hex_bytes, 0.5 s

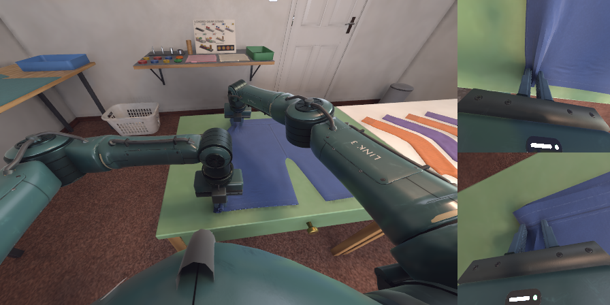R 39 398 634, 2 90 43, 100 -1 -3, 30. L -23 401 220, 0 100 1, 100 0 6, 11. Base. Head -9 43. Camera 553, 0 68 73, 100 0 0

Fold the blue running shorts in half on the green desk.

80385380280D7F17FDD54800800800800800800F27800800800800800
